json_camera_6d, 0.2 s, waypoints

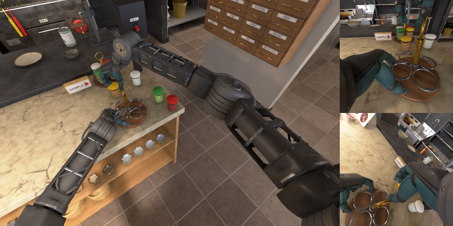R -240 -122 687, -1 63 78, -92 -31 24, 47, tips 18 18 124, 24 80 125, 6 80 125, -10 40 66. L -234 28 743, 31 19 93, 76 54 -36, 79, tips 19 -1 125, 23 -96 125, 8 -95 125, -10 -40 64. Head -41 52. Camera 628, 0 -62 -78
{"right": {"position": [-0.240, -0.122, 0.687], "rotation": [-0.395, 0.715, -0.577, -0.919, -0.312, 0.243], "gripper": 0.047, "thumb": [0.018, 0.018, 0.124], "index": [0.024, 0.080, 0.125], "middle": [0.006, 0.080, 0.125], "ring": [-0.010, 0.040, 0.066]}, "left": {"position": [-0.234, 0.028, 0.743], "rotation": [0.572, -0.820, -0.021, 0.761, 0.540, -0.360], "gripper": 0.079, "thumb": [0.019, -0.001, 0.125], "index": [0.023, -0.096, 0.125], "middle": [0.008, -0.095, 0.125], "ring": [-0.010, -0.040, 0.064]}, "head": [-0.719, 0.900]}

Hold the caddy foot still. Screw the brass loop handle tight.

{"right": {"position": [-0.223, -0.116, 0.683], "rotation": [-0.288, 0.745, -0.601, -0.957, -0.228, 0.176], "gripper": 0.050, "thumb": [0.015, 0.016, 0.124], "index": [0.024, 0.080, 0.125], "middle": [0.006, 0.080, 0.125], "ring": [-0.010, 0.040, 0.066]}, "left": {"position": [-0.232, 0.034, 0.747], "rotation": [0.572, -0.820, -0.013, 0.762, 0.538, -0.360], "gripper": 0.081, "thumb": [0.015, 0.002, 0.124], "index": [0.023, -0.096, 0.125], "middle": [0.006, -0.095, 0.126], "ring": [-0.010, -0.040, 0.064]}, "head": [-0.719, 0.900]}
